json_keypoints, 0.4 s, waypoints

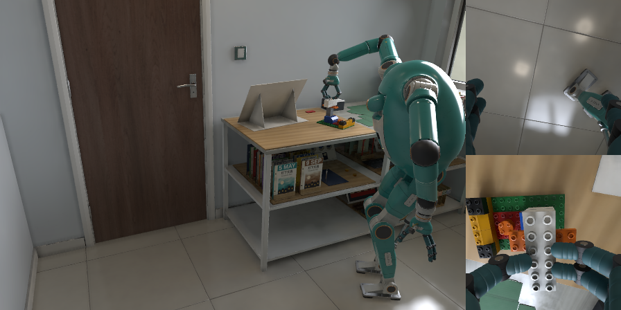R 321 -504 940, -1 2 -100, 79 -61 -2, 18, tips 0 -20 130, 12 15 130, -12 15 130. L -8 395 521, 0 -1 -100, 67 -75 1, 126, tips 0 75 145, 12 -74 147, -12 -74 147. Base. Camera 538 1809 1480, 16 -91 -38, -99 -17 0
{"right": {"points": [322.3, -505.4, 1059.8, 305.6, -491.8, 940.2, 335.9, -515.3, 939.4], "thumb": [0.0, -20.1, 130.0], "index": [11.5, 15.5, 130.5], "middle": [-11.5, 15.4, 130.5]}, "left": {"points": [-8.0, 396.5, 641.0, 41.0, 340.9, 521.7, -56.3, 450.0, 520.4], "thumb": [0.0, 75.1, 145.5], "index": [11.5, -74.0, 146.6], "middle": [-11.5, -74.0, 146.6]}, "base": [0.0, 0.0, 0.000]}

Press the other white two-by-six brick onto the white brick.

{"right": {"points": [321.9, -505.6, 1046.9, 310.9, -496.5, 927.1, 329.4, -510.7, 926.7], "thumb": [0.0, -15.7, 127.6], "index": [11.5, 12.1, 129.0], "middle": [-11.5, 12.0, 129.0]}, "left": {"points": [-8.1, 396.3, 640.8, 40.9, 340.7, 521.4, -56.3, 449.7, 520.2]}}
